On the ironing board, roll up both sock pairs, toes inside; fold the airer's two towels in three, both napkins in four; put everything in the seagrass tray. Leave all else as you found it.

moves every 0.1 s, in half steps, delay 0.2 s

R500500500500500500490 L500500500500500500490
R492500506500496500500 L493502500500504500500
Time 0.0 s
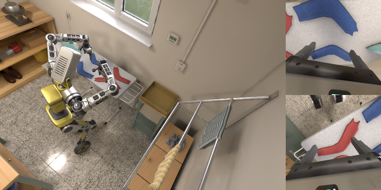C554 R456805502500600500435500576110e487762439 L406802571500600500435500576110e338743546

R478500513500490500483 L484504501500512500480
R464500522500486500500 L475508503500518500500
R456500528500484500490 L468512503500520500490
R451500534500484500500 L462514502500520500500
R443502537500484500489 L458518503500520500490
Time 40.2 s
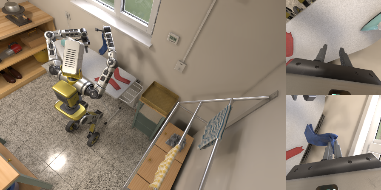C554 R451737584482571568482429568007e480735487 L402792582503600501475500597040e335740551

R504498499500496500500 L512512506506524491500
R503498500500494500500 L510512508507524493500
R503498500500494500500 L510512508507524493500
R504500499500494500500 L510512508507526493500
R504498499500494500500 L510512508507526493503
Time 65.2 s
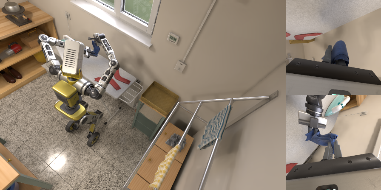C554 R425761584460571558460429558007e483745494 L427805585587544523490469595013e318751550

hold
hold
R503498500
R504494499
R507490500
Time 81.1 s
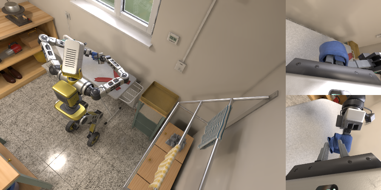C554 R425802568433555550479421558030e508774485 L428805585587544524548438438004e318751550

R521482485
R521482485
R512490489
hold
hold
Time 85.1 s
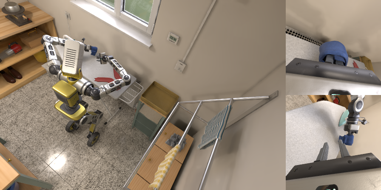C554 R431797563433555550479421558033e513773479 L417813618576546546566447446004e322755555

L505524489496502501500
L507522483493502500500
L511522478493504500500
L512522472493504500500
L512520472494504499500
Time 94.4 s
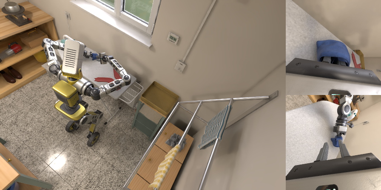C554 R431797563433555550479421558033e513773479 L420827603581548533558433454013e319766557

L488500496
hold
hold
L500498500
hold
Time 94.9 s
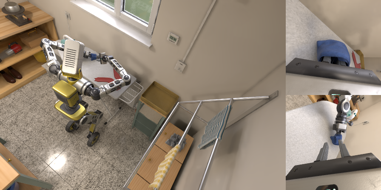C554 R431797563433555550479421558033e513773479 L417827602581549533559433456013e316766555

hold
R494502509496502501500 L500500500499500498496
R488502518491504504500
R484504526489504505500
R483508529487504506500
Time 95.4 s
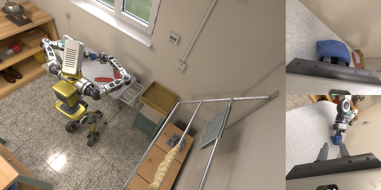C554 R431797564433555550479422559033e512773480 L417827602581549533559432456013e316766555

R480510534486506505500
R476510536488506504500
R473512538489504505500
R473514541489504505500
R471516542489506505500
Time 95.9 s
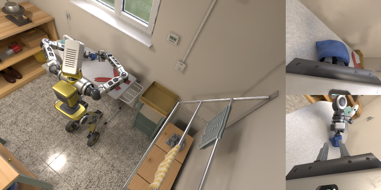C554 R425799572433558546486428568033e505773488 L417827602581548533559432456008e316766555

R470518541489506505500
R470522538489506505500
R471522535489504505500
R471524532489504505500
R472524529489506505500
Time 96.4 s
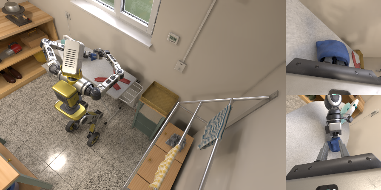C554 R417803582432559543492435576033e495776498 L417827602581548533559432456008e316766555

R474524526488506504500
R478524520488506504500
R481520515
R485516510497502502500
R492510506
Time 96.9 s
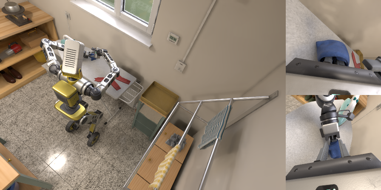C554 R410810590431561540498444583033e484779505 L417827602581548533559432456008e316766555

hold
hold
hold
R495504503
R490510507
R487514509
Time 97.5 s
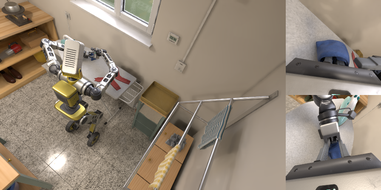C554 R408812591431561539499445584033e481781506 L417827602581548533559432456008e316766555

R490514510
R491512509
R489512508
R489512508
R489514508
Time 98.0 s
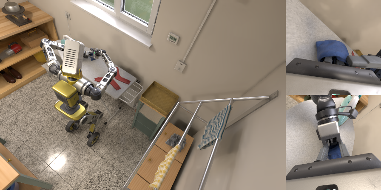C554 R406815593431561539499445584033e478783508 L417827602581548533559432456008e316766555

R489514508
R489514508
R489514508 L500500500
R490512507
R493508505
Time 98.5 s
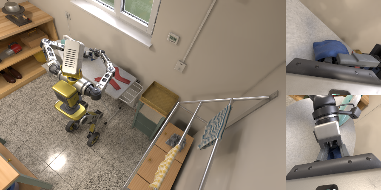C554 R403818595431560539499445584033e473785509 L417827602581548533559432456008e316766555

hold
hold
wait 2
L496498498
L492494496
L490492497
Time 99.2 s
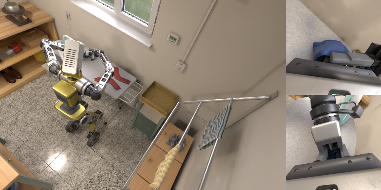C554 R401820596431560539499445584033e471786510 L417827602581548533558432456008e316766555

L490492497
L488494496
L488494496
L489494495
L489492495
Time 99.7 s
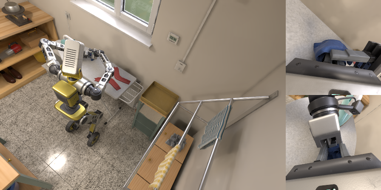C554 R401820596431560539499445584034e471786510 L415826601581548533559432456008e314765553

L489492495
L490492497
L490492497
L490494497
L492494499
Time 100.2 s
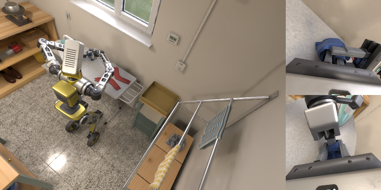C554 R401820596431560539499445584034e471786510 L412824599581548533559432456008e311764551

hold
hold
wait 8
L500500500500500500507
hold
L497498500
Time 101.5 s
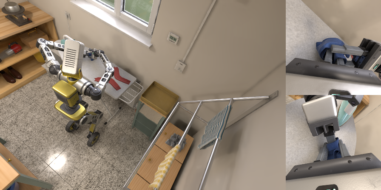C554 R401820596431560539499445583034e471786510 L411823599581549533559432456008e310763550

hold
hold
hold
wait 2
L497496500
L493496497
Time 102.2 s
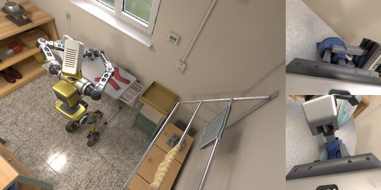C554 R401820596431560539499445584034e471786510 L411823599581549533559432456015e310763550

L490494497
L489494495
L489492495
L488492496
L488492496
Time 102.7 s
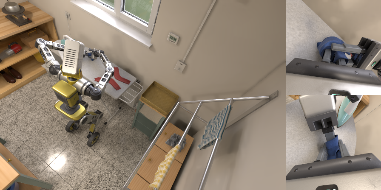C554 R401820596431560539499445584034e471786510 L409822598581549533559432456015e309762549

L488492496
L490494497
L494496499
hold
hold
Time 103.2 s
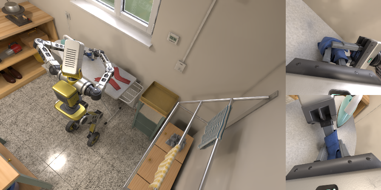C554 R401820596431560539499445584034e471786510 L406820597581549533559432456015e306761546

hold
L500500500500500500494
hold
hold
hold
hold
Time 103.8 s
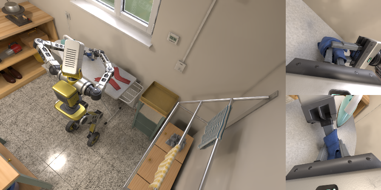C554 R401820596431561539499445584034e471786510 L406820597581549533559432456009e306761546

L501500502
hold
L504502502
L507504503
L509506506
L512506506
L512508506
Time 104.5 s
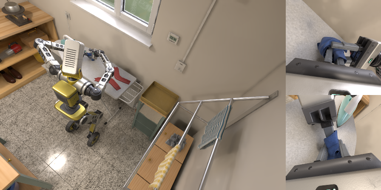C554 R401820596431561539499445584034e471786510 L407821597581549533559432456009e307761547

L513506505
L512506504
L512506504
L512506506
L512508506
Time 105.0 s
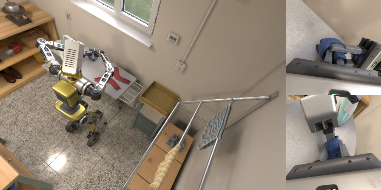C554 R401820596431561539499445584034e471786510 L410823599581549533559432456009e310763549

R500500500 L511508505
L512506504
L512506504
L511506505
L511508505
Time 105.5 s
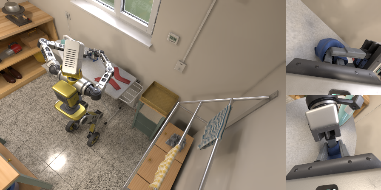C554 R401820596431561539499445584033e471786510 L413825600581549533559432456009e312764552

L512508504
L511508505
L510506503
L507504503
L504502502
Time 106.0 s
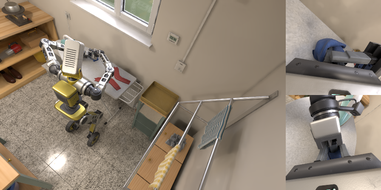C554 R401820596431561539499445584033e471786510 L416826601581549533559432456009e315765554

hold
hold
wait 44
R508490494 L502500499500500500491
R518480487
R523474484e535478490
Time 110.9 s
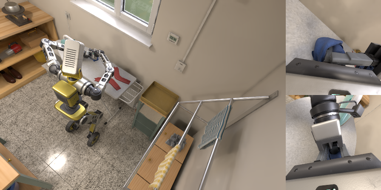C554 R401820596431561539499445584033e471786510 L417827602581549533559432456007e316766555

R520476483e531480488
R519476485e528482488
R519476485e525482490
R520476483
R522476482500500500503
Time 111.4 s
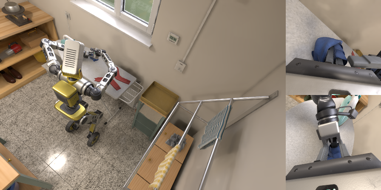C554 R407813592431561539500445584033e479782508 L417827602581549533559432456003e316766555

R525478483500500493500
R528476481498500487500
R532476473497502485500
R538474466497502485504
R546474461496502483500
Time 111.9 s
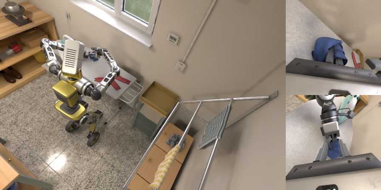C554 R413807587435565539496446584036e485775504 L417827602581549533559432456003e316766555

R551474454496502483500
R555474447497502485500
R559474442497502485505
R562476439496502483500
R565478435496500483500
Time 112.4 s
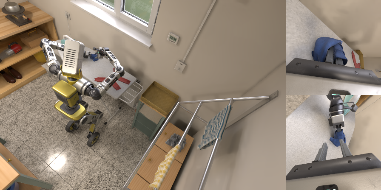C554 R427800575446574539491449585045e495764495 L417827602581549533559432456003e316766555

R567480431496500483500e541466437
R568480430497502485504
R568480430497502485500
R568484430496502483500
R567484431496502483500
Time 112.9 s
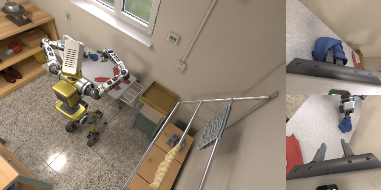C554 R444794558458582538485453587049e507756479 L417827601581549533559432456003e316766555

R566486430496502483504
R563488434496502483500e522490433
R560488436496502483500e517492434
R558490440496502483500e515496441
R556492444496502483505e513500445 L500500500
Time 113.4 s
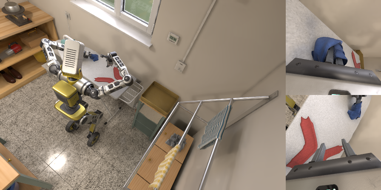C554 R462791539472589536481458589053e515753461 L417827602581549533559432456003e316766555

R550492450496502483500
R544494455496502483500
R539494461497502485500
R531496468497502485500
R517498483
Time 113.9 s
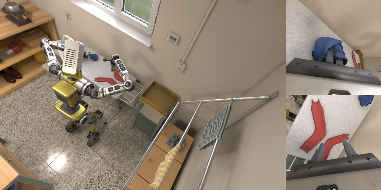C554 R475788526486593534476464590058e519753447 L417827602581549533559432456003e316766555

R505498494
hold
R500500500
L500498500503500500500
L500490500515506504500
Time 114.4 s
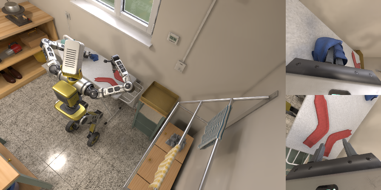C554 R479788522491594533475466591058e519753443 L417827602581549533559432456003e316766555

L502480499526514509500
L503474498531518510500
L503472498532518511500
L503472498532516511500
L503472498532518511500
